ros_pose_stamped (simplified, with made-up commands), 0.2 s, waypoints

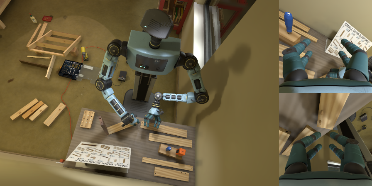R 375 -36 99, -28 25 -93, -70 -71 2, 21, tips 19 -19 131, 19 18 131, -19 18 131, -19 -18 131. L 439 94 257, 93 -6 -37, 15 -85 50, 75, tips 19 46 131, 19 -45 131, -19 -46 131, -19 46 131. Base. Camera 726 -49 1441, -41 1 -91, -15 98 8
right_pose: {position: {x: 0.3750, y: -0.0356, z: 0.0992}, orientation: {x: -0.908, y: 0.375, z: 0.179, w: 0.064}}
right_gripper: {position: 0.0207}
right_thumb: {thumb_x: 0.0191, thumb_y: -0.0186, thumb_z: 0.1308}
right_index: {index_x: 0.0186, index_y: 0.0183, index_z: 0.1312}
right_middle: {middle_x: -0.0186, middle_y: 0.0176, middle_z: 0.1307}
right_ring: {ring_x: -0.0186, ring_y: -0.0178, ring_z: 0.1309}
left_pose: {position: {x: 0.4389, y: 0.0937, z: 0.2572}, orientation: {x: 0.802, y: 0.207, z: 0.532, w: 0.175}}
left_gripper: {position: 0.0753}
left_thumb: {thumb_x: 0.0190, thumb_y: 0.0462, thumb_z: 0.1314}
left_index: {index_x: 0.0186, index_y: -0.0453, index_z: 0.1312}
left_middle: {middle_x: -0.0186, middle_y: -0.0456, middle_z: 0.1312}
left_ring: {ring_x: -0.0186, ring_y: 0.0458, ring_z: 0.1312}
base: {forward: 0.0000, left: 0.0000, turn_left: 0.000}

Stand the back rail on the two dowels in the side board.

right_pose: {position: {x: 0.3746, y: -0.0357, z: 0.0989}, orientation: {x: -0.908, y: 0.375, z: 0.179, w: 0.064}}
right_gripper: {position: 0.0210}
right_thumb: {thumb_x: 0.0190, thumb_y: -0.0184, thumb_z: 0.1308}
right_index: {index_x: 0.0186, index_y: 0.0185, index_z: 0.1312}
right_middle: {middle_x: -0.0186, middle_y: 0.0170, middle_z: 0.1306}
right_ring: {ring_x: -0.0186, ring_y: -0.0173, ring_z: 0.1308}
left_pose: {position: {x: 0.4434, y: 0.1024, z: 0.2374}, orientation: {x: 0.822, y: 0.275, z: 0.461, w: 0.189}}
left_gripper: {position: 0.0754}
left_thumb: {thumb_x: 0.0190, thumb_y: 0.0464, thumb_z: 0.1313}
left_index: {index_x: 0.0186, index_y: -0.0463, index_z: 0.1314}
left_middle: {middle_x: -0.0186, middle_y: -0.0456, middle_z: 0.1316}
left_ring: {ring_x: -0.0186, ring_y: 0.0464, ring_z: 0.1316}
